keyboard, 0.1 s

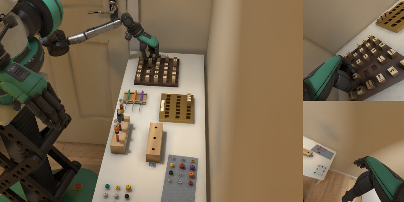R -256 557 591, -1 100 0, 95 1 -31, 96, tips 15 -12 123, 21 106 124, 4 106 125, -13 107 122, -28 104 102. L -9 992 1428, 1 100 1, -100 1 10, 12, tips 15 -28 125, 15 -66 126, 6 -44 74, -10 -40 66, -22 -39 59. Base. Camera 1036, 0 66 75, 100 0 0

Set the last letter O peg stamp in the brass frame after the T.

L> x2 thumb 0 -3 0 index 1 3 0
